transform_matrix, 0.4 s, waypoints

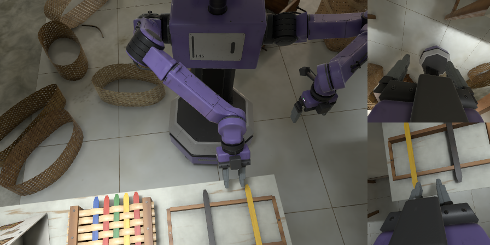R 620 62 863, 56 9 -82, 16 -99 0, 38. L 388 311 899, 0 0 -100, 30 -95 0, 94. Base. Camera 938 -30 1835, -47 -7 -88, -6 100 -5
right matrix: 0.812 0.157 0.562 0.620 0.129 -0.988 0.089 0.062 0.569 0.000 -0.823 0.863; gripper: 0.038
left matrix: 0.955 0.297 -0.002 0.388 0.297 -0.955 0.001 0.311 -0.001 -0.001 -1.000 0.899; gripper: 0.094
base: 0.000 0.000 0.000

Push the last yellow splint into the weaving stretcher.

right matrix: 0.808 0.162 0.566 0.613 0.133 -0.987 0.093 0.109 0.574 0.000 -0.819 0.857
left matrix: 0.955 0.297 -0.002 0.388 0.297 -0.955 0.000 0.311 -0.002 0.000 -1.000 0.899
